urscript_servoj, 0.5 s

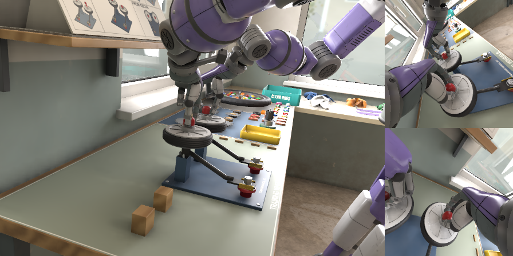R joints 39 22 -55 101 2 -88 69, 456 -75 165, 0 0 -100, 96 -28 0, 18, tips 15 30 124, 24 62 125, 6 64 125, -10 42 57. L joints 71 37 -86 81 97 -45 -48, 456 74 166, 0 1 -100, -17 99 1, 18, tips 15 -30 124, 24 -63 125, 6 -64 125, -10 -42 56. Torso joints 534. Base. Camera 231 756 349, 29 -92 -27, -94 -33 10
servoj([0.6842, 0.3845, -0.9514, 1.7683, 0.0419, -1.5401, 1.2107]) # right
rq_move(206) # right
set_thumb([0.015, 0.030, 0.124]) # right
set_index([0.024, 0.062, 0.125]) # right
set_middle([0.006, 0.064, 0.125]) # right
set_ring([-0.010, 0.042, 0.057]) # right
servoj([1.2331, 0.6469, -1.5083, 1.4173, 1.6948, -0.7940, -0.8451]) # left
rq_move(206) # left
set_thumb([0.015, -0.030, 0.124]) # left
set_index([0.024, -0.063, 0.125]) # left
set_middle([0.006, -0.064, 0.125]) # left
set_ring([-0.010, -0.042, 0.056]) # left
set_torso([0.534])
set_base([0.000, 0.000, 0.0000])

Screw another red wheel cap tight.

servoj([0.6899, 0.2244, -0.9133, 1.6380, -0.1001, -1.7912, 1.4798]) # right
rq_move(245) # right
set_thumb([0.017, 0.056, 0.114]) # right
set_index([0.021, 0.049, 0.121]) # right
set_middle([0.006, 0.052, 0.120]) # right
set_ring([-0.010, 0.043, 0.056]) # right
servoj([1.2347, 0.5194, -1.4453, 1.1781, 1.8820, -1.0922, -1.3795]) # left
rq_move(245) # left
set_thumb([0.017, -0.056, 0.114]) # left
set_index([0.021, -0.049, 0.120]) # left
set_middle([0.006, -0.050, 0.119]) # left
set_ring([-0.010, -0.043, 0.055]) # left
set_base([0.000, 0.000, 0.0001])
